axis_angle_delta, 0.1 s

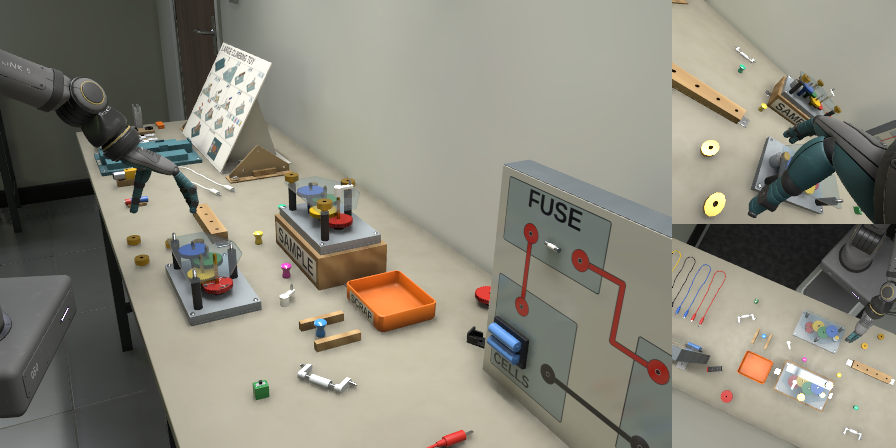R 348 211 914, -1 1 -100, 100 2 -1, 81, tips 13 -10 103, 18 88 105, 3 89 106. Base. Camera 531 -839 1321, 10 91 -40, 99 -11 -1

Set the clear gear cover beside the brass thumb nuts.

position: 4.1 -5.2 0.4; rotation: -0.06 -0.04 1.00 8.0; thumb: 0.0 0.0 0.0; index: 0.0 0.0 0.0; middle: 0.0 0.0 0.0
base: 0.0 0.0 0.0
